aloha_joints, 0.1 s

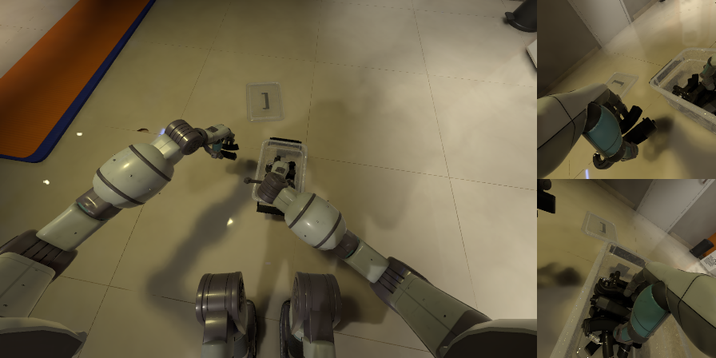R joints 52 20 -50 106 -20 -83 77, 627 -41 131, 1 0 -100, 92 -40 1, 66, tips 21 13 153, 29 99 155, 5 99 154. L joints 63 44 -40 108 31 -55 20, 735 193 228, -1 0 -100, -91 41 1, 53, tips 21 -19 153, 30 -95 154, 6 -90 155. Torso joints 16. Base. Head 0 69. Camera 322 0 918, 36 0 -93, 0 -100 0
[1.098, 0.775, -0.701, 1.884, 0.549, -0.952, 0.354, 0.45, 0.021, -0.019, 0.153, 0.030, -0.095, 0.154, 0.006, -0.090, 0.155, 0.906, 0.358, -0.866, 1.849, -0.349, -1.453, 1.338, 0.56, 0.021, 0.013, 0.153, 0.029, 0.099, 0.155, 0.005, 0.099, 0.154, 0.016, 0.000, 0.000, 0.000, 0.001, 1.199]

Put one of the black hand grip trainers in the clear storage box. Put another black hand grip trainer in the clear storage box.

[1.104, 0.732, -0.715, 1.892, 0.503, -0.987, 0.378, 0.32, 0.024, -0.045, 0.148, 0.030, -0.079, 0.152, 0.007, -0.080, 0.152, 0.921, 0.370, -0.857, 1.946, -0.323, -1.543, 1.298, 0.70, 0.021, 0.004, 0.153, 0.029, 0.111, 0.155, 0.005, 0.110, 0.154, 0.017, 0.000, 0.000, 0.000, 0.004, 1.198]
